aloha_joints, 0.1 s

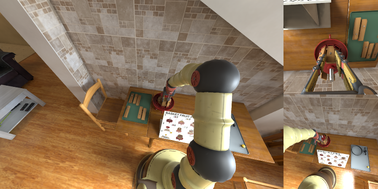R joints -3 17 23 102 -3 28 11, 612 20 977, 17 -2 -99, 11 99 0, 34. Torso joints 265. Base. Camera 53 199 1749, 61 6 -79, 9 -100 0
[-0.044, 0.304, 0.394, 1.783, -0.053, 0.486, 0.196, 0.26, 0.265, 0.000, 0.000, 0.000]

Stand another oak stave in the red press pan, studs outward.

[-0.044, 0.308, 0.396, 1.781, -0.053, 0.481, 0.196, 0.19, 0.265, 0.000, 0.000, 0.000]
